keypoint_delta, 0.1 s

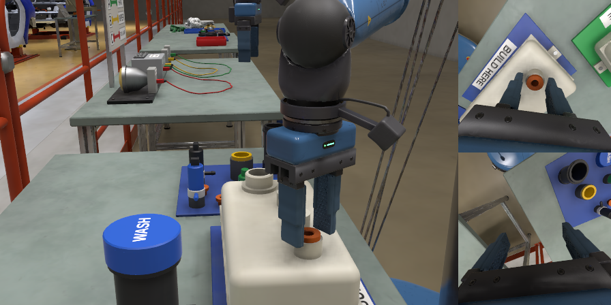R 46 146 1240, 0 100 0, -23 0 -97, 94. L 88 263 523, 0 100 0, -80 0 -60, 42. Base. Camera 400, -1 31 95, 100 2 0

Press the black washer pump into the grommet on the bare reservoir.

R500500500 L497484510496500495501501503 B500500500
